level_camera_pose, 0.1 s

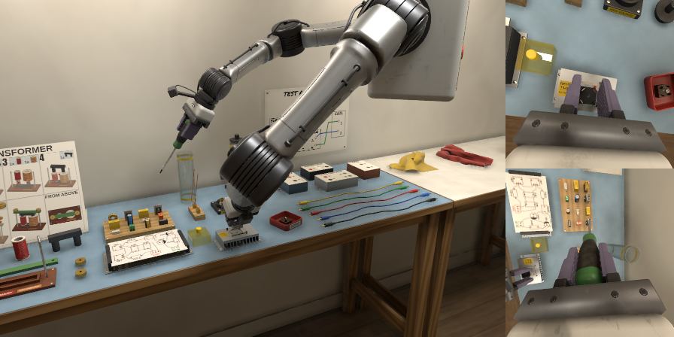R -211 272 1158, -57 82 2, -46 -34 82, 29. L -62 502 1026, -27 75 60, 90 -2 43, 28. Base. Camera 1398, -1 32 95, 100 2 0
R447568540443582502454466582029 L484626506473575560590498543028 B500500500

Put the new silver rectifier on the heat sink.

R447568540442582502454466582000 L485628507473574562592500540001
